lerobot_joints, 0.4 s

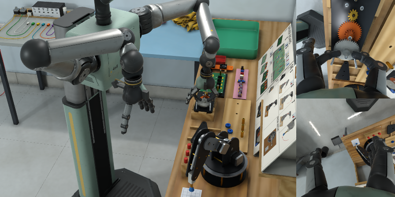R joints 159 51 -131 125 -83 40 61, 400 -295 396, 1 -1 -100, 0 100 -1, 126, tips 0 -75 145, 23 74 147, 0 74 147, -23 74 147. L joints 95 71 -118 125 -70 -9 -14, 366 336 67, -3 -3 -100, 91 40 -4, 24, tips 0 23 130, 23 -82 143, 0 -18 131, -23 -81 143. Torso joints 737. Camera 1134 -1301 1353, -46 68 -57, 84 54 -4
{"right_j1.pos": 158.6, "right_j2.pos": 51.1, "right_j3.pos": -131.3, "right_j4.pos": 124.9, "right_j5.pos": -83.5, "right_j6.pos": 40.2, "right_j7.pos": 60.9, "right_grip.pos": 100, "right_thumb_x.pos": 0.0, "right_thumb_y.pos": -75.3, "right_thumb_z.pos": 145.1, "right_index_x.pos": 23.0, "right_index_y.pos": 73.7, "right_index_z.pos": 146.7, "right_middle_x.pos": 0.0, "right_middle_y.pos": 73.7, "right_middle_z.pos": 146.7, "right_ring_x.pos": -23.0, "right_ring_y.pos": 73.7, "right_ring_z.pos": 146.7, "left_j1.pos": 95.2, "left_j2.pos": 70.5, "left_j3.pos": -118.1, "left_j4.pos": 125.4, "left_j5.pos": -69.5, "left_j6.pos": -9.5, "left_j7.pos": -13.9, "left_grip.pos": 19, "left_thumb_x.pos": 0.0, "left_thumb_y.pos": 23.4, "left_thumb_z.pos": 129.7, "left_index_x.pos": 23.0, "left_index_y.pos": -81.6, "left_index_z.pos": 143.5, "left_middle_x.pos": 0.0, "left_middle_y.pos": -18.2, "left_middle_z.pos": 131.2, "left_ring_x.pos": -23.0, "left_ring_y.pos": -81.4, "left_ring_z.pos": 143.3, "t1.pos": 737.2}

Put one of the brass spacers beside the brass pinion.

{"right_j1.pos": 158.7, "right_j2.pos": 51.1, "right_j3.pos": -131.3, "right_j4.pos": 125.0, "right_j5.pos": -83.5, "right_j6.pos": 40.2, "right_j7.pos": 60.9, "right_grip.pos": 100, "right_thumb_x.pos": 0.0, "right_thumb_y.pos": -75.3, "right_thumb_z.pos": 145.1, "right_index_x.pos": 23.0, "right_index_y.pos": 73.6, "right_index_z.pos": 146.8, "right_middle_x.pos": 0.0, "right_middle_y.pos": 73.6, "right_middle_z.pos": 146.8, "right_ring_x.pos": -23.0, "right_ring_y.pos": 73.6, "right_ring_z.pos": 146.8, "left_j1.pos": 98.0, "left_j2.pos": 71.2, "left_j3.pos": -118.0, "left_j4.pos": 127.0, "left_j5.pos": -71.6, "left_j6.pos": -7.8, "left_j7.pos": -12.7, "left_grip.pos": 26, "left_thumb_x.pos": 0.0, "left_thumb_y.pos": 26.5, "left_thumb_z.pos": 128.7, "left_index_x.pos": 23.0, "left_index_y.pos": -101.8, "left_index_z.pos": 130.5, "left_middle_x.pos": 0.0, "left_middle_y.pos": -24.8, "left_middle_z.pos": 130.6, "left_ring_x.pos": -23.0, "left_ring_y.pos": -101.4, "left_ring_z.pos": 129.7, "t1.pos": 737.0}
